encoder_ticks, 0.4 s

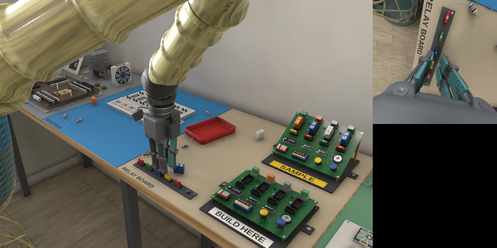R joints 136 46 27 138 -87 -51 -22, 496 -233 56, 1 0 -100, 99 10 1, 18. Torso joints 615. Base. Camera 55 -838 556, 58 67 -46, 76 -65 0
3593,2567,2356,3618,1060,1472,1798,18,615,0,0,2048

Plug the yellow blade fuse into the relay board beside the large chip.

3588,2578,2335,3615,1038,1480,1792,18,615,0,0,2048
